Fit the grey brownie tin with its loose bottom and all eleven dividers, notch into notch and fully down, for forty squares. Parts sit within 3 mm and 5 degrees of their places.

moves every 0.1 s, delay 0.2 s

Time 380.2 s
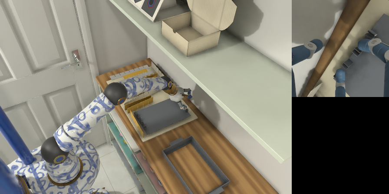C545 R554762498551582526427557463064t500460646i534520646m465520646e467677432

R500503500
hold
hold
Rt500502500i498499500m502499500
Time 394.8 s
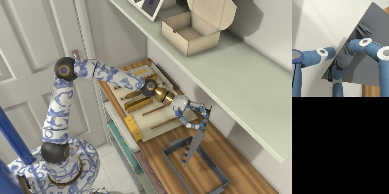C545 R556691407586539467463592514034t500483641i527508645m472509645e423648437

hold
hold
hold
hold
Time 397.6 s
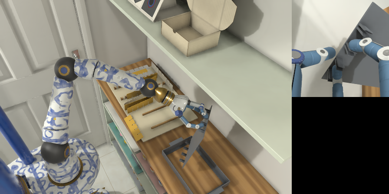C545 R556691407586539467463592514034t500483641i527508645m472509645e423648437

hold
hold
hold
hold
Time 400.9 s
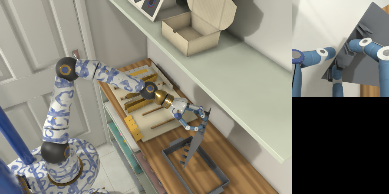C545 R555695407586539467463592514034t500483641i527508645m472509645e423650440

R496509505500512500500
R494506506500516500500
R494504507500518501500
R493503507500519501500
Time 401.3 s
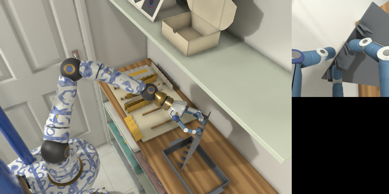C545 R554701407582539459465592518034t500483641i527508645m472509645e424657447

R493502507500520500500e512524516
R494502506500520500500e515525514
R495502505500519501500e519523509
R495502502500518501500
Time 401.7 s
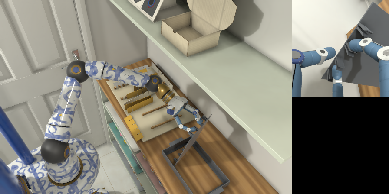C545 R551702410568539438471592526034t500483641i527508645m472509645e427666454

R496502501500516500500
R497503501500512500500
R500504498501507501500
R506505487502503501500
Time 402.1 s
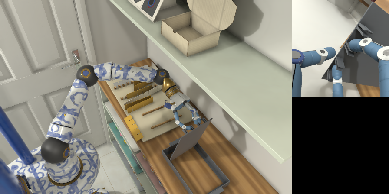C545 R548703411550539423479592533034t500483641i527508645m472509645e435675457

R513505475503501502500
R520507466505500503500
R522509462506500503500
R523512459506500503500
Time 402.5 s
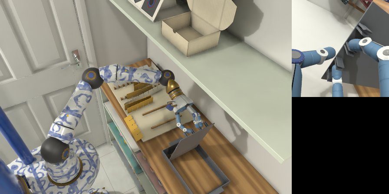C545 R550706406544541420480591536034t500483641i527507645m472508645e441676455

R523515458506500503500e528498476
R523518458507499503500e528500475
R523521459507499503500
R522524460507500503500
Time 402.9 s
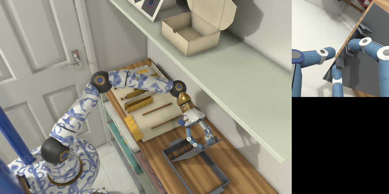C545 R560711390541550424476587544034t500483641i528507645m472509645e453674445

R521528462507500504500
R519532465507500504500
R517534469507499503500
R515536472507499503500
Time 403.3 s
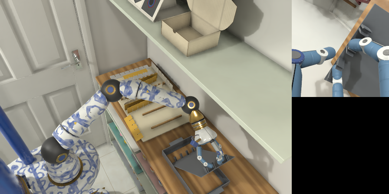C545 R569722373538560429471580552034t500483641i528507645m473509645e465676433

R514536475506500503500
R512537479506500503500
R509536484505500503500
R505534491e510518491
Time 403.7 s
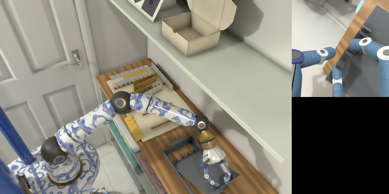C545 R575738361535568436467573559034t500483641i528507645m472509645e475681420

R501532498502499500500e505516502
R495526510e499509513
R489520520500500500500e494503519
R484514529499500499500e489498527
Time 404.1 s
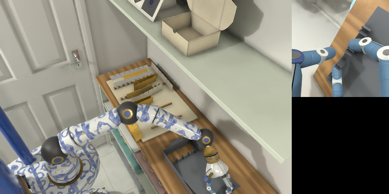C545 R578752356533572439465569563034t500483641i528507645m472508645e480689415

R483511531498500499500e486499530
R488507522498500499500e488502524
R495506510497500499500e496506513
R499505502e499507507
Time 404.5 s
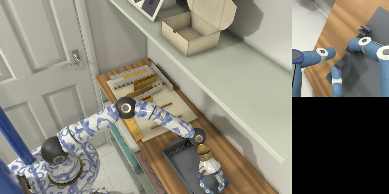C545 R573760365534571439466570562033t500483641i528506645m473507645e477689425

R500505501498500499500e500507505
R500506500498500499500
R500507500498500499500
Rm519499494
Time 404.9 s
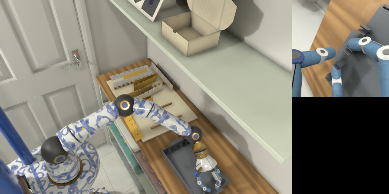C545 R572762368535569436467573560033t500483641i528505644m473506644e475692429

hold
R501504499
hold
hold
hold
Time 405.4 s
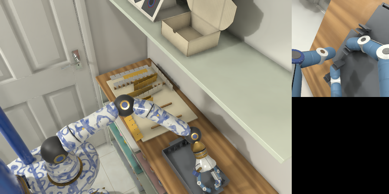C545 R572763368536567435467574559032t500483641i528503643m473504643e475693430

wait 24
R501500498501500501500
R502496499503499502500
R501495500503499502500
R500494501i479500494
R499496503501500500500
R499498503
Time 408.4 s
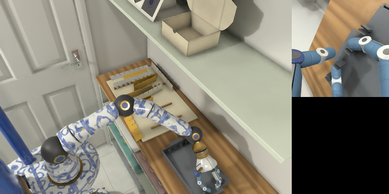C545 R572762368535570438465572561033t500483641i529506644m473507644e476691428

R498501503
R498504503499500499500
R499505502498500499500
R500506501497500499500
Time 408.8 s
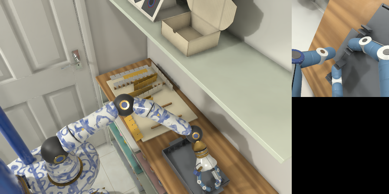C545 R572761368535570438465571561033t500483641i529506645m473507645e475690428

R500505501498500499500
R500505501498500499500
R500502500499500499500
hold
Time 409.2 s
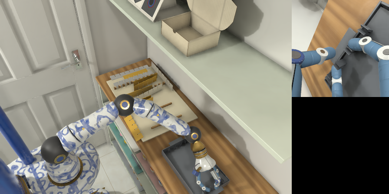C545 R572763369536568436466573559033t500483641i528506645m473507645e475693430

hold
hold
hold
hold
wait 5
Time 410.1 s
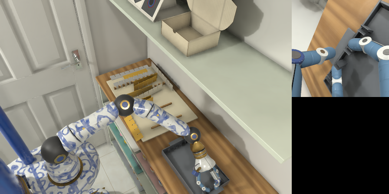C545 R572764369537567435467574558033t500483641i528506645m473507645e475694430

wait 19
R499502500498499499500
R499504499497499498500
R500506499496500497500
R500508499496500497500
R501510498496500498500
R501511498496500498500
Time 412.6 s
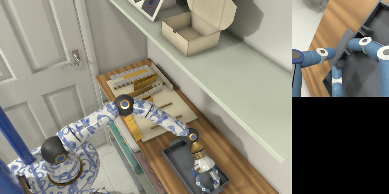C545 R572765369539564433468577555033t500483641i528506645m473507645e474696433

R501511498497500498500
R501510497498500499500i482501495m518499494
Rt500495502i487505498m514503497
Rt500486504i497512502m504510501
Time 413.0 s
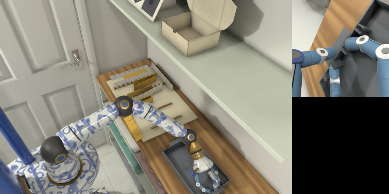C545 R572767369541558430471581551032t500483641i527500642m472502643e474701436

Rt500481505i506517505m496515504
R501505498t500485504i508519506m494514503
Rt500491502i508513503m495511502
Rt500497500i503508501m498507501
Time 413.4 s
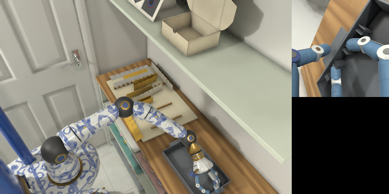C545 R572769368541558429471582550044t500471645i528508644m470510645e474703436

Ri500503500m500503500
Rm501500500
Ri499501500
Ri499501500
hold
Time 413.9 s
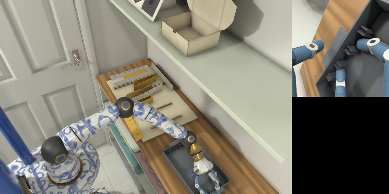C545 R572769368541558429471582550060t500462646i534518647m467520647e474703436

Ri498502499
R500499500
R500493500i499502500
R499486501
R498477502501500500500i501499500
R498471504503500502500i501499500
R498470504507500505500
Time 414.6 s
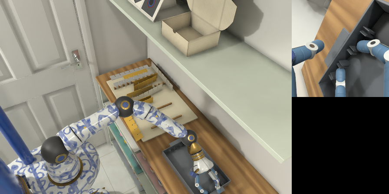C545 R572768368541558429471581550060t500462646i532520646m467520647e474701436

R498473504511500507500
R498476504513500507500
R497479505512500507500
R497483504510500506500
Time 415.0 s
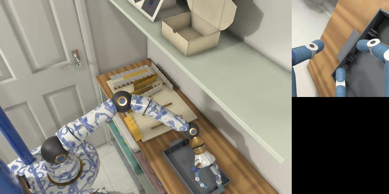C545 R571756370537566435467575557060t500462646i533519646m467520647e473688431

R498486503507500504500e500488488
R499492502504500502500e500495494
R500497501e500499498
hold
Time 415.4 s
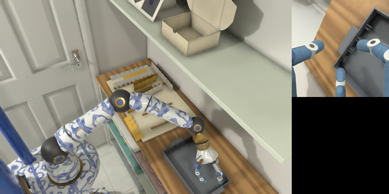C545 R570749372532577445462564567060t500462646i533519646m467520647e473679423

hold
hold
B504504500
B511512500
B520521500
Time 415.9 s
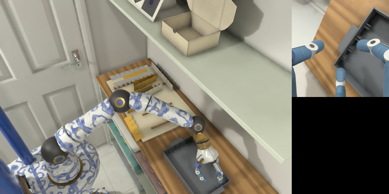C545 R569748372531579446461562568060t500462646i533519646m467520647e473679423

B528528500
B533534500
B537538500
B540541500
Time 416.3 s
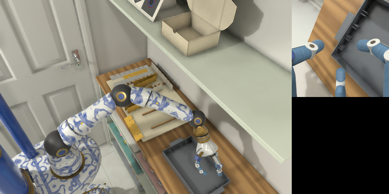C545 R571748382531579446461562568060t500462646i533519646m467520647e474679433

B541542500
B539540500
B535537500
B531532500
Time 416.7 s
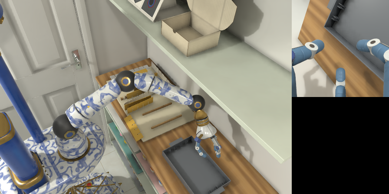C545 R574748405531579446461562568060t500462646i533519646m467520647e477679456

B525525500
B517517500
B508509500
hold
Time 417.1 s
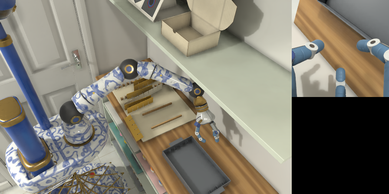C545 R577748424531578446461562568060t500462646i533519646m467520647e480679474

hold
hold
hold
R495500506t500501500m501499499
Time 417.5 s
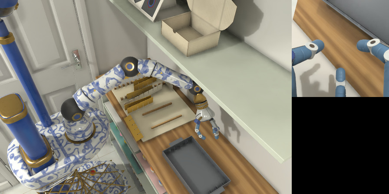C545 R577748427531579446461562568060t500462646i533519646m467520647e480679477

R490500511501500500500t500506500i495497500m506496499
R483500519505499498500t500512500i490494500m511493500
R477500524509497497500t500512500i490494500
R471499529515495494500t500512500i490494500m510494500
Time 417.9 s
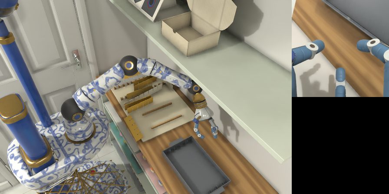C545 R575748429531579447461562568057t500464646i532519646m469518646e479677479

R468499533521493492500t500511500i490494500m511494500
R465500536525492491500t500501500i498499500m503498499
R462501539526491491500t500506497i492495496m509495496
R459501542525491492500t500503500i497498500m503498500
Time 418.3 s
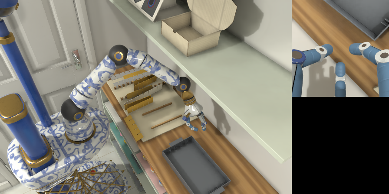C545 R564749441541585466461550577028t500479647i520512647m481511647e466661479

R457500545522492493500
R456499548517494496500i499500502
R456499550512495500500t500503499i496498498m505497498
R457501551508495503500t500510496i488493494m513493494
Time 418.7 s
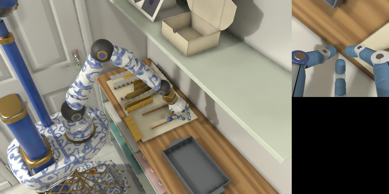C545 R548750460554584501456527585017t500483646i515509646m486508646e453644460

R457502550507495504500t500500501i500499500m499500500
R457502551505496505500t500497501
R457502550504496506500i505503503m493504503
R457502552503496507500e476497524
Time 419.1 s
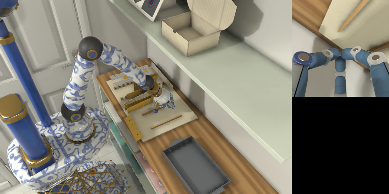C545 R530750481552584516450516585003t500489644i509505643m493504643e443638458

R458501550503497506500i501501501e476499523
R459501548504497504500e478499518
R462502543505497502500
R468504536505497501500
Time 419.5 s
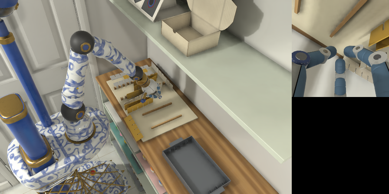C545 R512751502545587522445508583015t500484646i513508646m486508646e433637467

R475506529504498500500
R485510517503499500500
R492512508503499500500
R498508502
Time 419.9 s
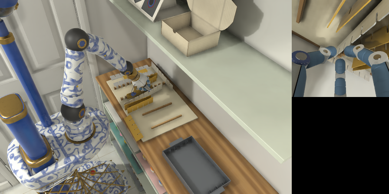C545 R500752516543586528442502582016t500484646i514508647m486508646e428637471

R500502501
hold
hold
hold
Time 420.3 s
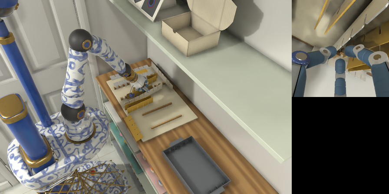C545 R497756520543585531442500581016t500484646i514508647m486508646e432638470

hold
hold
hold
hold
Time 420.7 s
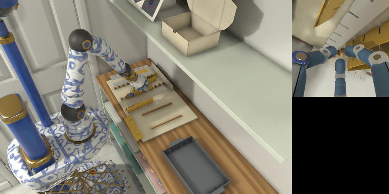C545 R497756520543585531442500581016t500484646i514508647m486508646e432637470

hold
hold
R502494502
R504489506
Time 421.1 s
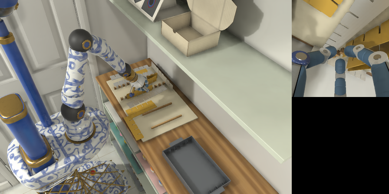C545 R497756520543585531442500581016t500484646i514508647m486508646e432637470

R508489512503504503500
R512493517506508507500
R515496520509512511500
R516498522512516514500
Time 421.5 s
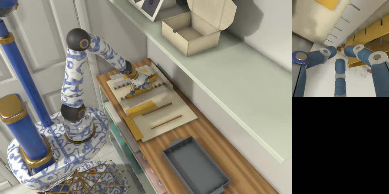C545 R498753522543585531442499581016t500484646i514508647m486508646e430637471

R516499522513519516500
R517499523514521517500
R516499523513522517500
R516499522512522517500e512513518
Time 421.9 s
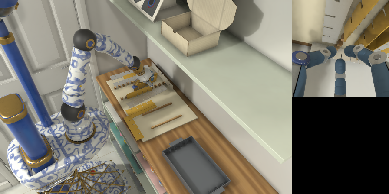C545 R505752531533587536465476591016t500484646i514508647m486508646e436641475

R516499522511522518500e511514519
R516500521511522518500e513515517
R516500521510522519500
R516500521510522519500
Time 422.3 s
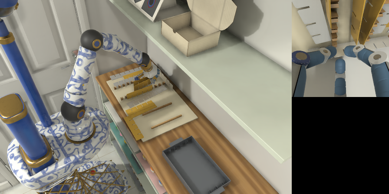C545 R511752541524588541504457590016t500484646i514508647m486508646e441646483

R515499521509521520500
R515499520508519522500
R516500520507518524500
R516501519507517525500
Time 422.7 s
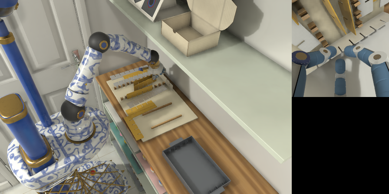C545 R517752548515588546539452579016t500484646i514508647m486508646e447653489

R515501518506515524500
R513502517505513523500
R511505514504510520500
R509508511503508516500
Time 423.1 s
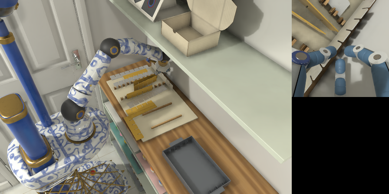C545 R523752558496585553575468558016t500484646i514508647m486508646e458665494

R505509507502506511500
R502509503501504507500
R501506500
hold
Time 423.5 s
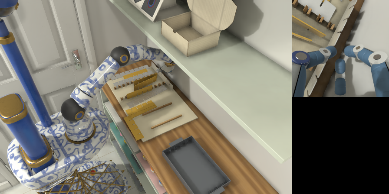C545 R527754562483581556586484548016t500484646i514508647m486508646e468677495

R500500500501500500500
hold
hold
R500500498
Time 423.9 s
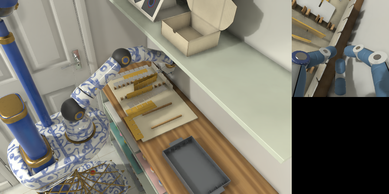C545 R527756563481580557588488546016t500484646i514508647m486508646e469679494

R501502497
R501506497
R501510498
R500513499
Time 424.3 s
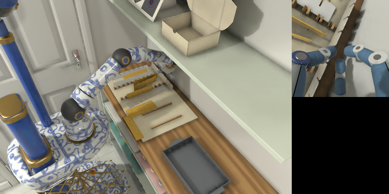C545 R527757562481579558588487546016t500484646i514508647m486508646e469678494

R500513500
R500512500
R500511499
R500510499
